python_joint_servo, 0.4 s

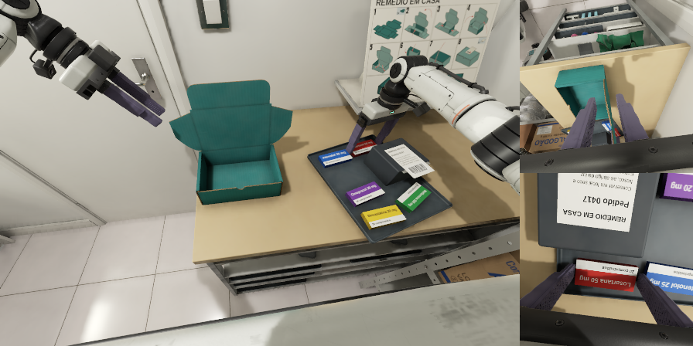R joints 72 39 -67 41 72 -87 -12, 591 -445 867, 0 0 -100, -20 98 0, 110. L joints 81 33 -58 55 99 -96 -67, 598 189 1051, -1 -55 -84, 100 0 -1, 36. Torso joints 391. Base. Head -8 52. Camera 144 -10 1353, 61 -9 -79, -14 -99 0
right.servo_j([1.260, 0.681, -1.162, 0.710, 1.259, -1.526, -0.216])
right.gripper.move(0.110)
left.servo_j([1.417, 0.573, -1.008, 0.961, 1.733, -1.682, -1.163])
left.gripper.move(0.036)
torso.move(0.391)
base.move(0.000, 0.000, 0.000)
head.move(-0.139, 0.909)

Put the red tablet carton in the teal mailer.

right.servo_j([1.248, 0.673, -1.160, 0.694, 1.256, -1.511, -0.224])
right.gripper.move(0.107)
head.move(-0.142, 0.908)
